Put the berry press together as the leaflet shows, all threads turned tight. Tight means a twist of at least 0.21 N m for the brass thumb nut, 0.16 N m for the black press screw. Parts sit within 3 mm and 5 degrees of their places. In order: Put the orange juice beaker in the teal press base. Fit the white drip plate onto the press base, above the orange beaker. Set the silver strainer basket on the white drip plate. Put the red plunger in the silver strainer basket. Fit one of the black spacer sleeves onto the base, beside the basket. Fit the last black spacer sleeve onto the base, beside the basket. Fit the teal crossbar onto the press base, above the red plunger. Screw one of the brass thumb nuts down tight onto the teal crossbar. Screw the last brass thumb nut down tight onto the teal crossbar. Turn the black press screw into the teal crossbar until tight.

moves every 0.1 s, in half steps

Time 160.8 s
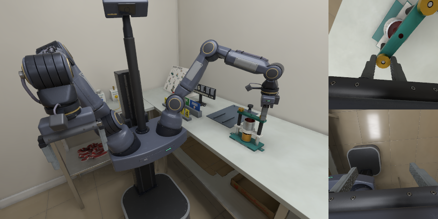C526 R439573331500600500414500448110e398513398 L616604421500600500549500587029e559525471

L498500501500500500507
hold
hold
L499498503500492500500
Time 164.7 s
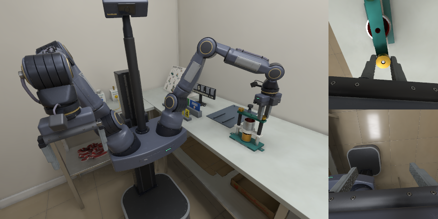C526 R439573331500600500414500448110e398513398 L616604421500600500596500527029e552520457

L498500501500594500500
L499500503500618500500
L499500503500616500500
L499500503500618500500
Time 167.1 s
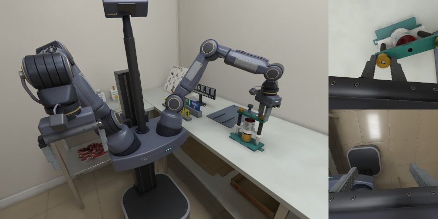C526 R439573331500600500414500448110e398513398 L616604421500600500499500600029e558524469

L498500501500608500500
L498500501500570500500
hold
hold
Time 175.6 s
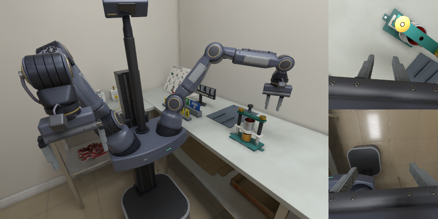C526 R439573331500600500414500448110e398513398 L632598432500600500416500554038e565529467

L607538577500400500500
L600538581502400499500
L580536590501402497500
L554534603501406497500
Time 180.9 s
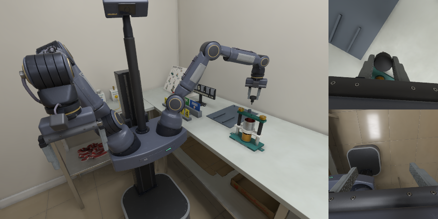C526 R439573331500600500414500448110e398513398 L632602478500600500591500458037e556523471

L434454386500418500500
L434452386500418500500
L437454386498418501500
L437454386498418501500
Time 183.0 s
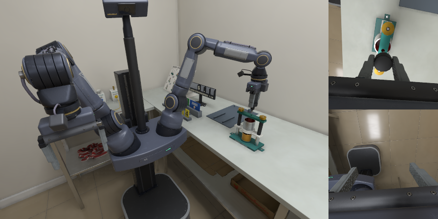C526 R439573331500600500414500448110e398513398 L608592434500600500580500559037e542515471

L498520501
L498520501
L499516503
L499510503
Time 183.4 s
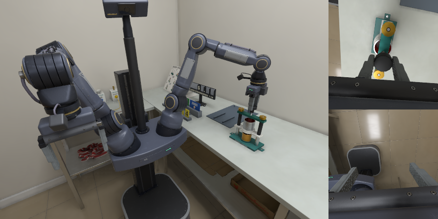C526 R439573331500600500414500448110e398513398 L609596434500600500580500559037e543515470

L498502501
hold
hold
L498508501
L498518501500508500500
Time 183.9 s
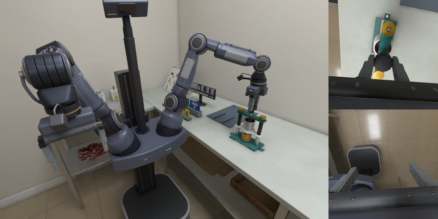C526 R439573331500600500414500448110e398513398 L608597434500600500580500559037e543516470

L499514503500548500500
L499504503500592500500
L499500503500618500500
L498500501500622500500
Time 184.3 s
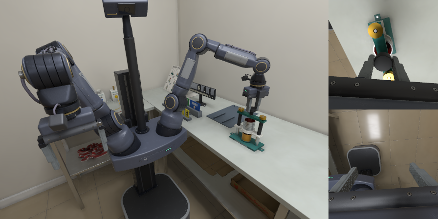C526 R439573331500600500414500448110e398513398 L608599434500600500600500508037e543516470

L498500501500622500500
L498500501498620501500
L498500501500622500500
L498500501500624500500
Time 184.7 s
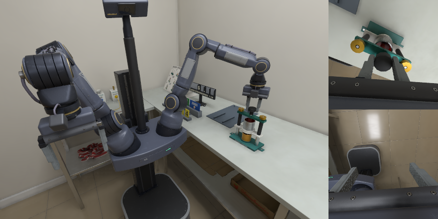C526 R439573331500600500414500448110e398513398 L609599434500600500578500438037e544516470

L498500501500624500500
L497500502500620500500
L498500504500620500500
L498498504501622502500e505504509
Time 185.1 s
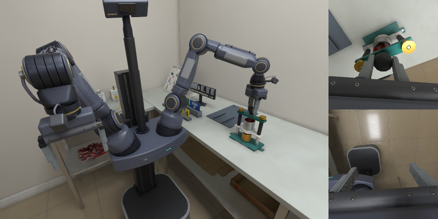C526 R439573331500600500414500448110e398513398 L609599434501600500490500400037e544516471

L498498504501622502500
L498498504500622500500
L498498504500624500500
L498498504500620500500
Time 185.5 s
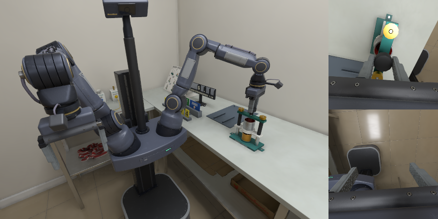C526 R439573331500600500414500448110e398514398 L609599433500600500417500444037e544517472

L498498504500620500500
L498498504500622500500
L499498503502622499500
L500498504502620499500
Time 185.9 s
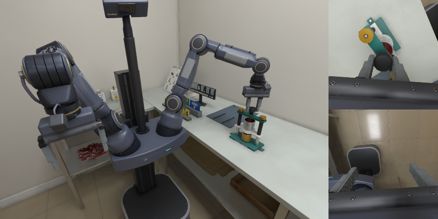C526 R439573331500600500414500448110e398513398 L608599433500600500404500527037e545517473

L500498504500624500500
L500498504500620500500
L500498504500620500500
L499498503502622499500
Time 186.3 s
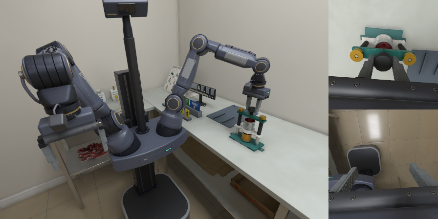C526 R439573331500600500414500448110e398513398 L608599434499600500460500591037e545517473

L499498503501622497500
L499498503499612498500
L499498503500574500500
L499498503500528500500
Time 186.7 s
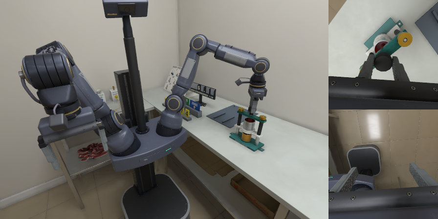C526 R439573331500600500414500448110e398514398 L608599434500600500532500595037e545517474

hold
hold
L499498503500500500510
hold
hold
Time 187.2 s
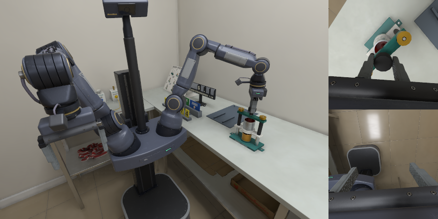C526 R439573331500600500414500448110e398513398 L608599434500600500535500594037e545517474

hold
L498498501500492500500
L498498501500454500500
L498498501500412500500
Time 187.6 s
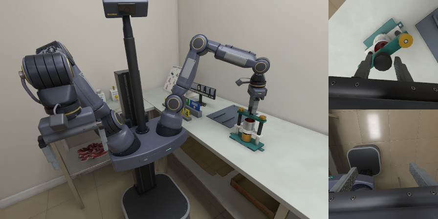C526 R439573331500600500414500448110e398514398 L608599434500600500513500599047e545517474

L498498501500388500500
L498498501500384500500
L498500501500382500500
L498500501500382500500
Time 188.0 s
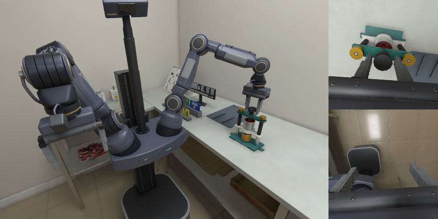C526 R439573331500600500414500448110e398514398 L608599434500600500436500576047e545517473

L498498501500384500500
L499498503500382500500
L498498501500382500500
L498498501500382500500
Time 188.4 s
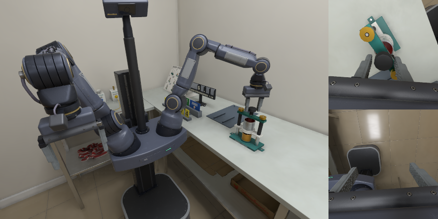C526 R439573331500600500414500448110e398514398 L609599434500600500400500502047e545517472

L498498501500382500500
L498498504500384500500
L497498502500384500500
L498498501500382500500
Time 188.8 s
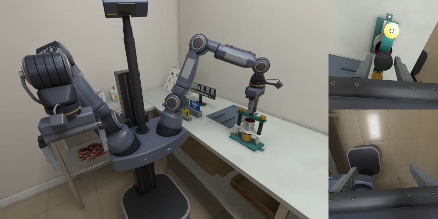C526 R439573331500600500414500448110e398514398 L608599434500600500432500427047e544516472

L498498501500384500500
L499500503500384500500
L499500503500384500500
L498498501500382500500
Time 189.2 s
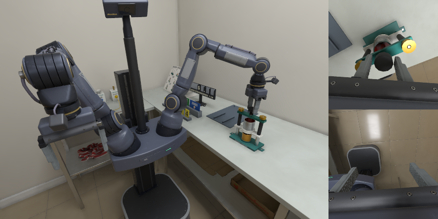C526 R439573331500600500414500448110e398514398 L609599434500600500509500400047e544516471

L498498501500384500500
L498498501500384500500
L498498501500384500500
L497498502500382500500
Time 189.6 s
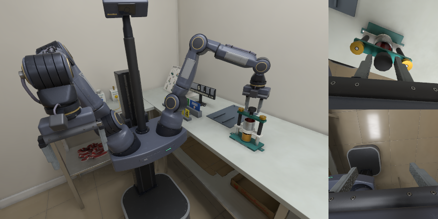C526 R439573331500600500414500448110e398514398 L609599434500600500580500440047e544516470

L497498502500382500500
L499498503500384500500e500500504
L498498501499384498500
L499500503500382500500
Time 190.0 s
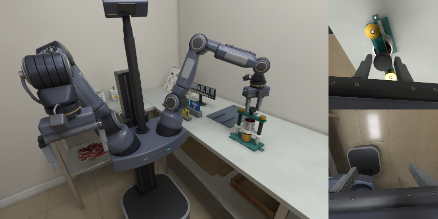C526 R439573331500600500414500448110e398513398 L608599434500600500598500521047e544516471

L498498501500384500500
L498498501500392500487
L498498501500430500500
L498498501500474500500
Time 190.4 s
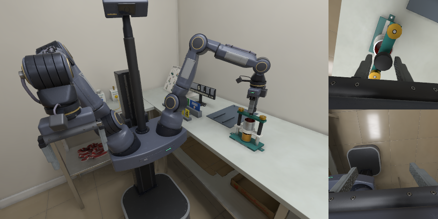C526 R439573331500600500414500448110e398513398 L608599434500600500567500574047e544516470

L499500503
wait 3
L498500504500500500496
hold
hold
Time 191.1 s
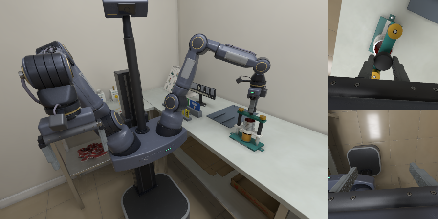C526 R439573331500600500414500448110e398513398 L608599434500600500567500574036e544516470

L498500504500546500500
L498500504500594500500
L498500504500616500500
L499500503500618500500
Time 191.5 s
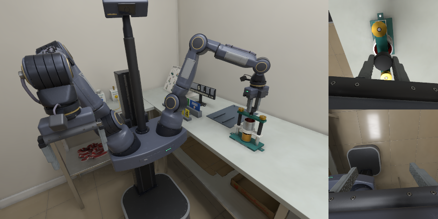C526 R439573331500600500414500448110e398513398 L608599434500600500598500520036e544516470

L499500503500620500500
L499500503500616500500
L499500503500618500500
L499500503500618500500
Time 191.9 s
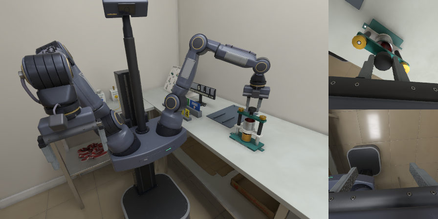C526 R439573331500600500414500448110e398513398 L608599434500600500586500450036e544516471

L499500503500620500500
L499500503500616500500
L499500503500616500500
L499500503500616500500
